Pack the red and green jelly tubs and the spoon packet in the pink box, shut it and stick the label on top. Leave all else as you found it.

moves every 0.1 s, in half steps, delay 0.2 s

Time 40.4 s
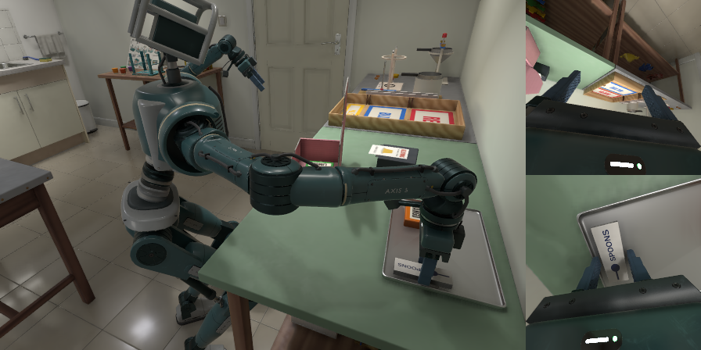C529 R579629366500600500542500591048e504571363 L499582586561579500500500600110e404576610

hold
hold
R500500500500500500497
hold
R500500500500500500497
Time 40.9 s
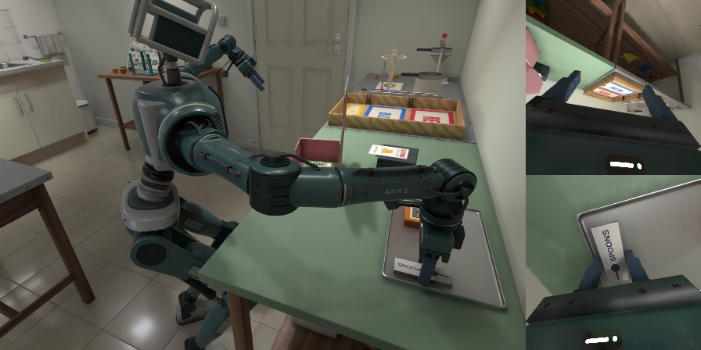C529 R579629366500600500542500591041e504571363 L499582586561579500500500600110e404576610

hold
hold
R500498500500500500497
R500494500
R500488500500498500496
R500478500500494500509
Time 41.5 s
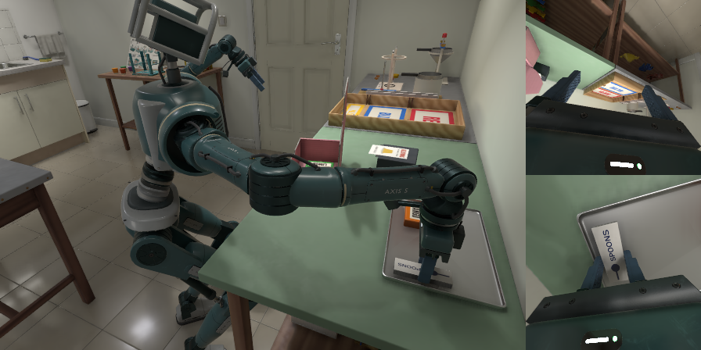C529 R579629366500600500542500591037e504571363 L499582586561579500500500600110e404576610

R498466502500486500497
R486450516500476500500
R471442534500468500500
R456458552500466500497
R466482542500480502500
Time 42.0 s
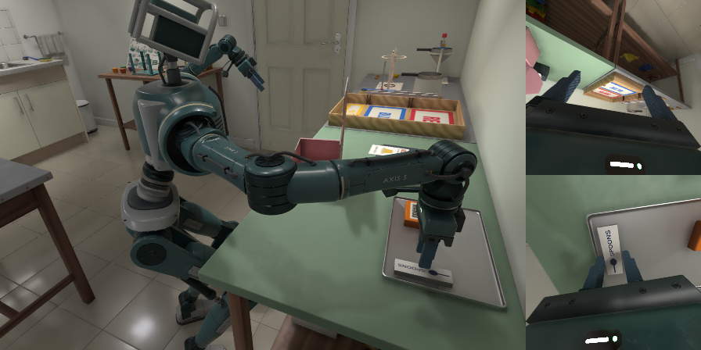C529 R576618370501600500525500597033e501569361 L499582586561579500500500600110e404576610

R486498514500494502497
hold
R500502500500500500497
hold
hold
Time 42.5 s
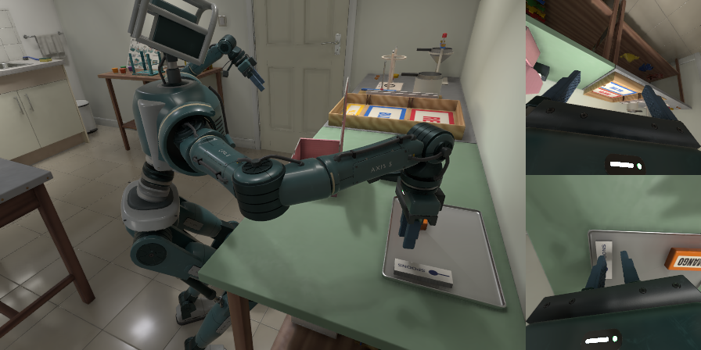C529 R571615375500600500516500599024e499570359 L499582586561579500500500600110e404576610

R510506487500510500522
R522512475500520500500
R529520464500528500500
R532524460500530500500
R524528471500522500500
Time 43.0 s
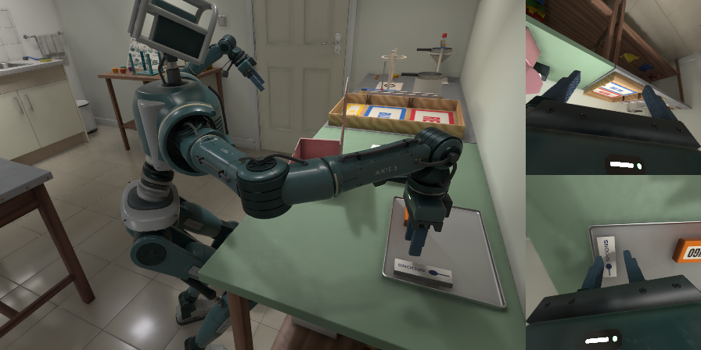C529 R575618371500600500529500596045e501570361 L499582586561579500500500600110e404576610

R514528486500510500500
R505518495500504500500
hold
hold
hold
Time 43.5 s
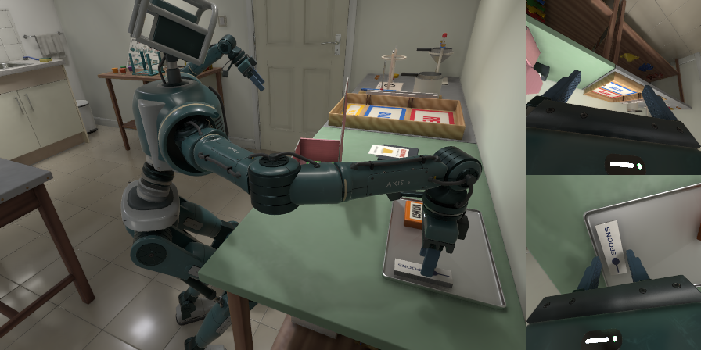C529 R579623366500600500539500592046e504570363 L499582586561579500500500600110e404576610

hold
R500510500500500500497
R502520500
R502522498
R502520500498498498500
R500518500
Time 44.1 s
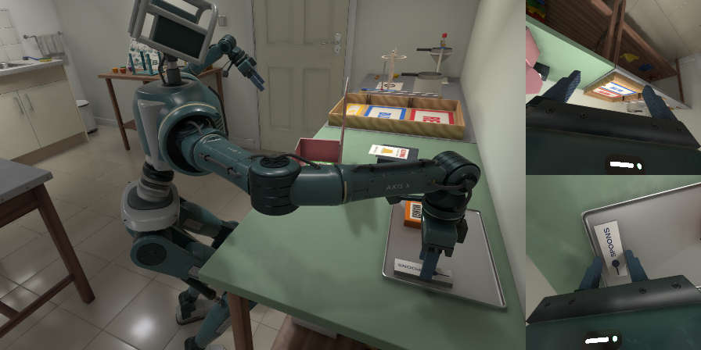C529 R579627366500600500539500592043e505571363 L499582586561579500500500600110e404576610

R500516500500500500500
R500510500
hold
hold
R500500500500500500497
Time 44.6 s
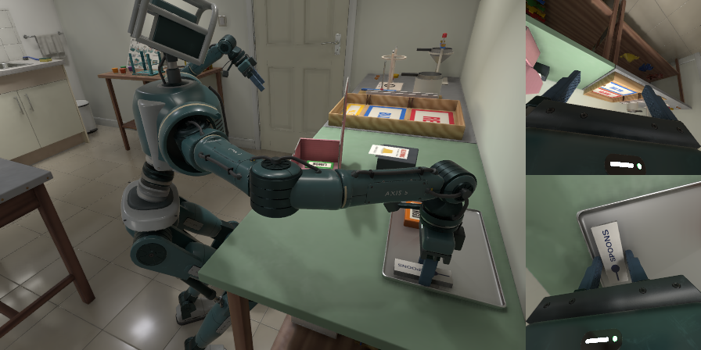C529 R579630366500600500539500592043e504572363 L499582586561579500500500600110e404576610

R500500500500500500496
hold
R500500500500500500497
hold
R500500500500500500497
hold
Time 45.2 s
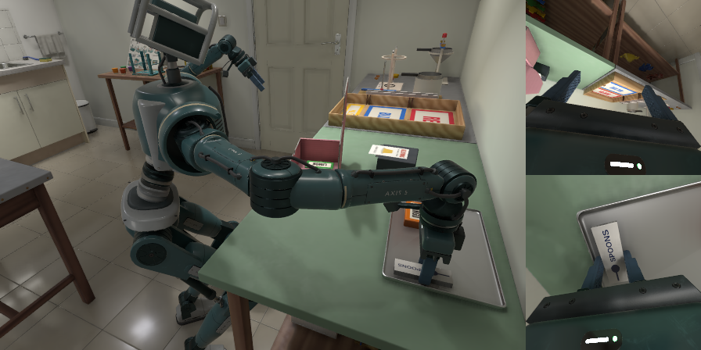C529 R579630366500600500539500592035e504572363 L499582586561579500500500600110e404576610

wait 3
R500478500500494500500
R498456502500486500500
R486442516500476500500
R471440534500468500500
R452456556500466500500
